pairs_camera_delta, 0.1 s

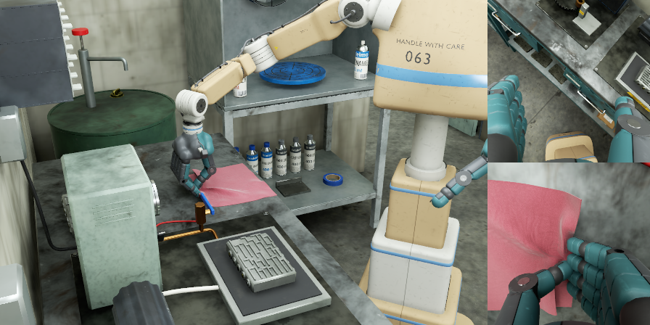R -153 66 1728, 0 90 43, -93 16 -34, 0, tips 0 -6 174, 43 8 182, 14 8 182, -14 8 182, -43 8 182. L 492 107 1106, -39 92 0, -87 -37 33, 156, tips 0 97 180, 43 -93 183, 14 -93 183, -14 -93 183, -43 -93 183. Camera 837, -2 -90 -44

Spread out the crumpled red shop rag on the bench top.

R: position x=-1 y=-3 z=-1 rotation rx=+0.1 ry=+0.3 rz=-0.6 thumb thumb_x=+0 thumb_y=+15 thumb_z=-7 index index_x=+0 index_y=-7 index_z=-3 middle middle_x=+0 middle_y=-7 middle_z=-3 ring ring_x=+0 ring_y=-7 ring_z=-3 little little_x=+0 little_y=-7 little_z=-3 | L: position x=-1 y=+0 z=+0
